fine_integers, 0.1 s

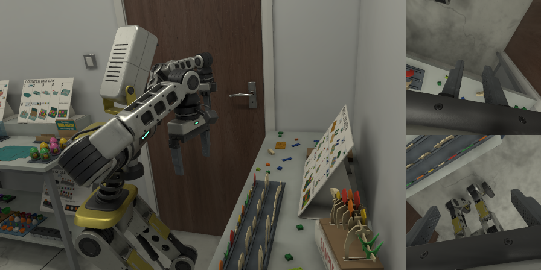R 339 -261 297, 0 0 -100, -41 -91 0, 110. L 279 344 265, 0 0 -100, 0 100 0, 29. Base. Camera 530 -1021 651, -19 92 -34, 98 17 -10
33921,-26127,29720,30696,-6617,45,11000,27929,34398,26537,-7,-31403,-7,2921,0,0,0

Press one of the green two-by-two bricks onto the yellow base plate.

33917,-26097,29724,30690,-6609,39,11000,27896,34405,26543,-2,-31413,-4,2921,1322,-79,-1165
